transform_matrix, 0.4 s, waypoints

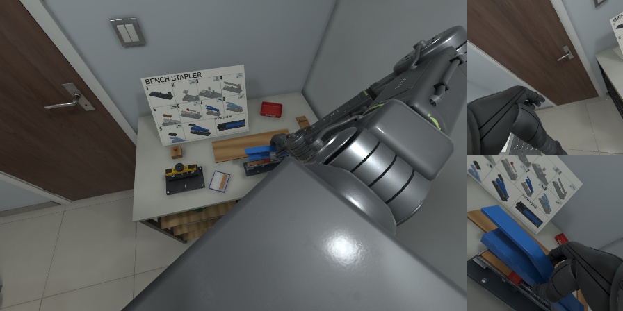R 279 -440 108, 0 0 -100, 85 -53 0, 25, tips 12 19 105, 19 57 105, 5 57 106, -8 35 47, -18 35 43. L 462 339 447, 0 0 -100, -100 0 0, 81, tips 13 10 103, 18 -89 104, 3 -90 105, -11 -90 102, -24 -88 86. Base. Camera 102 -47 721, 38 -36 -85, -68 -73 0
right matrix: 0.528 0.849 0.000 0.279 0.849 -0.528 -0.001 -0.440 -0.001 0.001 -1.000 0.108; gripper: 0.025; thumb: 0.012 0.019 0.105; index: 0.019 0.057 0.105; middle: 0.005 0.057 0.106; ring: -0.008 0.035 0.047; little: -0.018 0.035 0.043
left matrix: 0.000 -1.000 -0.002 0.462 -1.000 0.000 0.001 0.339 -0.001 0.002 -1.000 0.447; gripper: 0.081; thumb: 0.013 0.010 0.103; index: 0.018 -0.089 0.104; middle: 0.003 -0.090 0.105; ring: -0.011 -0.090 0.102; little: -0.024 -0.088 0.086
base: 0.000 0.000 0.000

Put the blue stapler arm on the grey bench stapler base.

right matrix: 0.510 0.860 0.000 0.279 0.860 -0.510 0.001 -0.435 0.001 -0.001 -1.000 0.100; gripper: 0.011; thumb: 0.015 0.051 0.092; index: 0.018 0.041 0.100; middle: 0.005 0.040 0.098; ring: -0.008 0.036 0.047; little: -0.018 0.034 0.044
left matrix: 0.000 -1.000 -0.001 0.462 -1.000 0.000 0.001 0.338 -0.001 0.001 -1.000 0.447
